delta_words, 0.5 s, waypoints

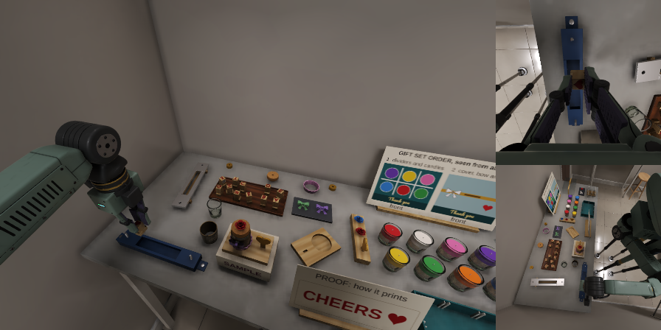R -282 438 315, -3 100 4, 34 -3 94, 18. Base. Camera 539, 0 62 78, 100 0 0

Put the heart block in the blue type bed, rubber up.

R left 7 down 33 near 6 tipnear 3 ccw 1 tipright 2 close 3 B500500500
